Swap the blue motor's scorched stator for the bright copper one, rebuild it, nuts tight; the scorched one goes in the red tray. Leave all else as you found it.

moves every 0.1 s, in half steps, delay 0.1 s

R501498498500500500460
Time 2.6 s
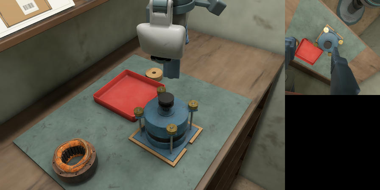C542 R510574347501600499472500404090e572466290

R504506499500480500460
R509520502500450500460
R512534505498426500462
R513540506498412500500
R514542506498406500500
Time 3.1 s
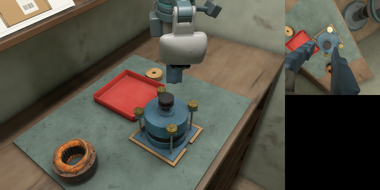C542 R511579348501600498508498400050e571467292

R515540507498404500500
R515538505499412497500
R511532504499426497500
R509520502498450499500
R506508500500476500500
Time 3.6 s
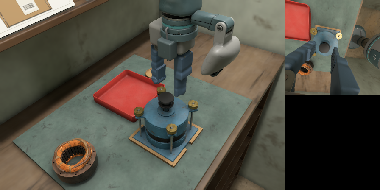C542 R514589349503600497574496433048e568470297

R502498499
hold
R500496497
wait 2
R503496497
R503494495
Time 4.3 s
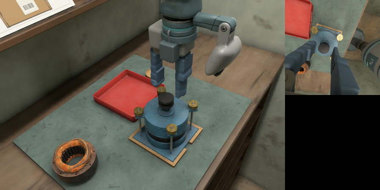C542 R515590350503600497578496437048e568470297

hold
hold
hold
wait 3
R493514495500500500497
R486532493
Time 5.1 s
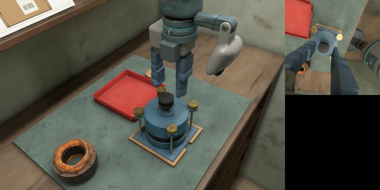C542 R515589349503600497577496437048e568470297

R485538494
R491532495
R496526498
R500524497
R500516500
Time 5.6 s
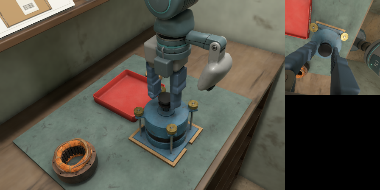C542 R512598349503600497577496437045e563473300

R500504497
hold
hold
hold
R502498499500500500460
R502498499500500500460
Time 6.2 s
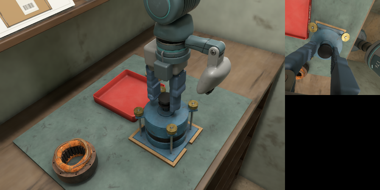C542 R512600349503600497577496437045e562474301

R503498497500500500460
R502496496501500502463
hold
R502496496500500500500
hold
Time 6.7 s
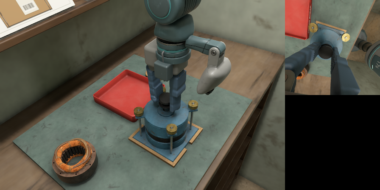C542 R512600349503600498577496437035e562474301

hold
R502490496
R502482496
R502474496
R502468496
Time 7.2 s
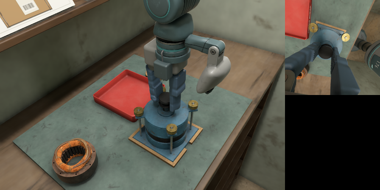C542 R512599349503600497577496437035e563474301

R503464497
R502468499
R500476500
hold
hold
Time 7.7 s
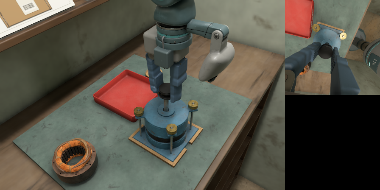C542 R512592349503600497577496437035e565471298

hold
hold
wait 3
R529498504
R563498513
R593504522
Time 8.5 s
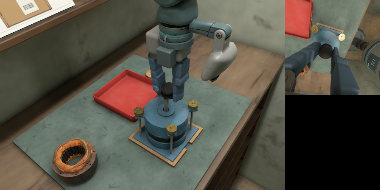C542 R515593350503600497578496437035e566471298

R604514526
R598538525
R587562521
R574584517
R564596515
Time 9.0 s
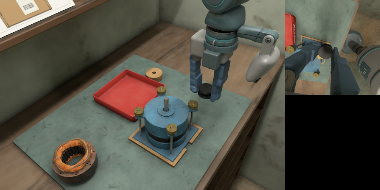C542 R538602356502600497577496437035e575470302

R557598513
R550590511
R540572508
R529554504
R516538500
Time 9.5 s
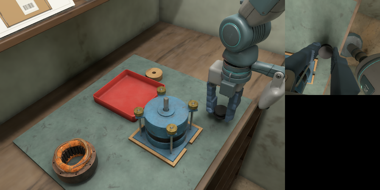C542 R551625360503600497577496437035e573479317

R506528498
R500514497
hold
hold
R502500499
hold
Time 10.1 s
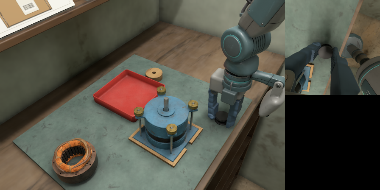C542 R552630360503600497578496437035e572482321

R502500499500500500511
hold
hold
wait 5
R502480496
R501458494500506500500
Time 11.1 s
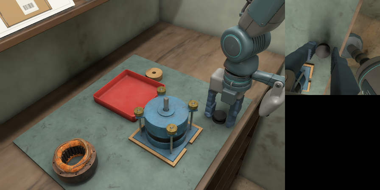C542 R552630360503600497578496437046e572482322

R484436484500534500500
R467426476499566498500
R451422470496590499500
R446424469496598499500
R445426466496602500500
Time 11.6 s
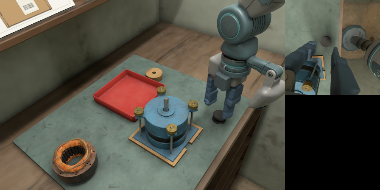C542 R546615356503600495547495412046e573475311

R444426465494602500500
R440432464494602503500
R436444463494602504500
R429468459495602503500
R420492456495602504500
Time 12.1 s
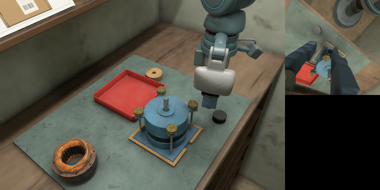C542 R531599348496600492461491408046e575468299

R414508454496604505500
R416510453497602506500
R427508458498590506500
R441506466499572506500
R466502480500544506500
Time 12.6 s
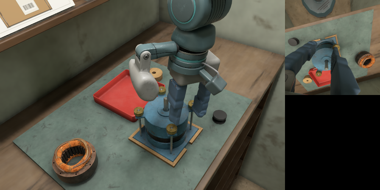C542 R510599337489599496405488471046e568469294

R487498492
R500498498500502502500
hold
R502498498
hold
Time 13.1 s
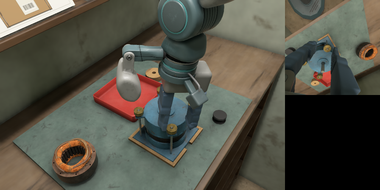C542 R506600335486599499401486490046e566469293

hold
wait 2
R502514498500500500485
R502528500
R504530500
R504522498
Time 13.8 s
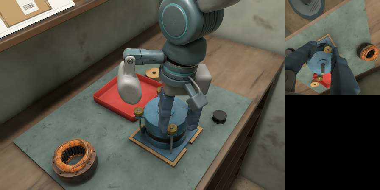C542 R506603335486599499402486490040e565470294

hold
R502502496
hold
hold
R502498498500500500469
hold
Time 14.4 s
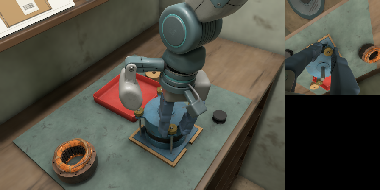C542 R506606335486599499402486490031e564471295

hold
hold
R502498498
hold
R502498496500488500500
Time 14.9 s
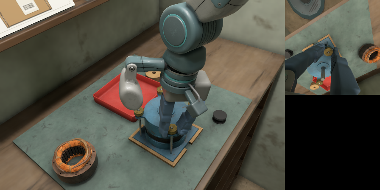C542 R506606335486599499402486490023e564471296

R503498494500466500500
R505498491500434500500
R506498487502404500500
R511498487502384501500
R514498487501378498500
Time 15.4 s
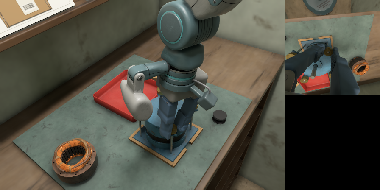C542 R507606334488599492419486444023e563472297

R515498489501380498500
R517500492502382499500
R515500495500382500500
R516500498502380500500
R516500500502380500500
